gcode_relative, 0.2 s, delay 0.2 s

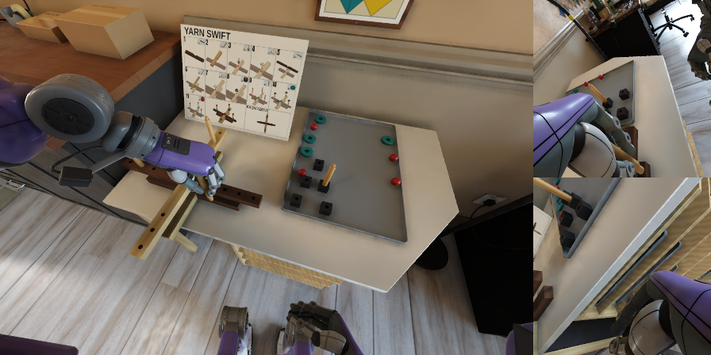R 171 -53 12, 23 96 -15, 70 -27 -66, 4, tips 15 37 125, 21 56 125, 4 56 125, -12 57 122. L 367 159 155, 1 -1 -100, -23 97 -1, 6, tips 16 -36 124, 24 -55 125, 6 -57 125, -10 -42 57. Base. Head 7 56. Camera 184 9 494, 55 7 -83, 12 -99 0

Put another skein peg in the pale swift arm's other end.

T1 G91 G1 X0.0 Y0.0 Z0.0 A0.0 B0.0 C0.0 S3.9
T2 G91 G1 X-22.6 Y38.5 Z-2.9 A-0.2 B-0.2 C-5.4 S0.0
